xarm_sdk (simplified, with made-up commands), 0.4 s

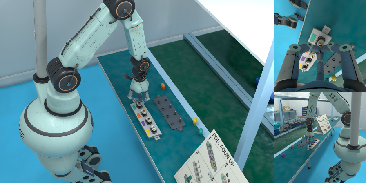R 338 30 55, 0 0 -100, 100 -3 0, 3, tips 0 -10 132, 9 5 132, -8 4 132. Base. Camera -189 -1161 1348, 29 67 -69, 92 -39 1
arm.set_servo_cartesian([338.4, 30.2, 55.5, 180.0, -0.1, 88.0])
arm.set_gripper_position(18)
arm.move_thumb(0.0, -10.0, 132.0)
arm.move_index(8.7, 4.9, 132.2)
arm.move_middle(-7.5, 4.2, 132.1)
base.move(0.0, 0.0, 0.0)

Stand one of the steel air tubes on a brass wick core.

arm.set_servo_cartesian([338.7, 29.3, 45.4, 180.0, -0.1, 88.0])
arm.set_gripper_position(0)
arm.move_thumb(0.0, -8.4, 131.0)
arm.move_index(6.6, 4.0, 130.4)
arm.move_middle(-6.5, 3.2, 131.1)
